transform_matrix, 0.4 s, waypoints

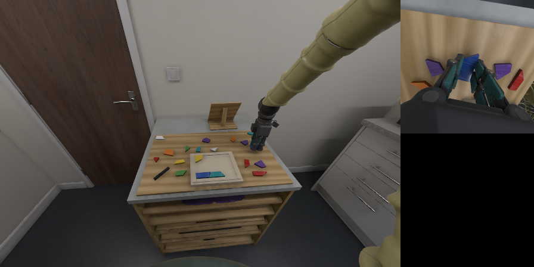R 694 -298 61, 0 0 -100, -100 8 0, 26. Base. Camera 138 1 532, 82 1 -58, 1 -100 0
matrix: -0.078 -0.997 0.000 0.694 -0.997 0.078 -0.003 -0.298 0.003 0.000 -1.000 0.061; gripper: 0.026
base: 0.000 0.000 0.000

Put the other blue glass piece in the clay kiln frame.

matrix: 0.603 -0.798 0.002 0.663 -0.798 -0.603 -0.003 -0.266 0.004 0.000 -1.000 0.082; gripper: 0.017
